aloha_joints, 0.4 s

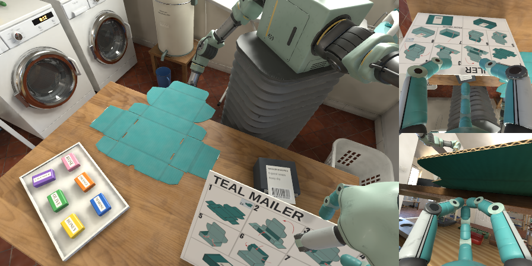R joints 30 26 -88 48 -10 113 91, 407 -87 771, 22 80 57, 97 -10 -24, 5, tips 0 -11 147, 9 5 146, -9 5 146. L joints 134 62 -116 61 -134 144 -73, 451 565 1151, 0 -4 -100, 97 -23 1, 55, tips 0 36 147, 31 -18 147, -31 -18 147. Torso joints 338. Base. Camera 653 531 1466, -26 -53 -81, -92 38 5
[2.332, 1.082, -2.026, 1.069, -2.337, 2.512, -1.272, 0.39, 0.000, 0.036, 0.147, 0.031, -0.018, 0.147, -0.031, -0.018, 0.147, 0.524, 0.461, -1.531, 0.845, -0.182, 1.974, 1.595, 0.04, 0.000, -0.011, 0.147, 0.009, 0.005, 0.146, -0.009, 0.005, 0.146, 0.338, 0.000, 0.000, 0.000]

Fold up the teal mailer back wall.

[2.291, 1.161, -1.855, 1.581, -2.256, 2.511, -0.599, 0.39, 0.000, 0.036, 0.147, 0.031, -0.018, 0.147, -0.031, -0.018, 0.147, 0.524, 0.458, -1.531, 0.839, -0.183, 1.976, 1.595, 0.04, 0.000, -0.011, 0.146, 0.010, 0.005, 0.147, -0.010, 0.005, 0.147, 0.338, 0.000, 0.000, 0.000]
